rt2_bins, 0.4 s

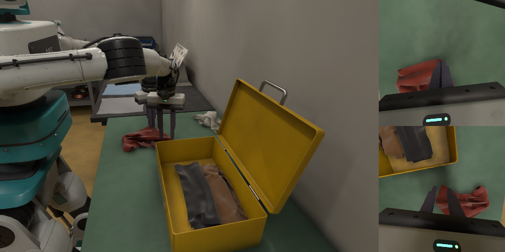R 469 47 86, 0 0 -100, -96 29 0, 31. L 418 254 33, 0 0 -100, 92 39 -1, 3. Base. Camera 398 -687 511, 19 87 -46, 98 -20 3

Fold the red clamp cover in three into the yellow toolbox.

0 125 139 116 128 127 124 193 143 154 129 129 128 77 255 128 128 128
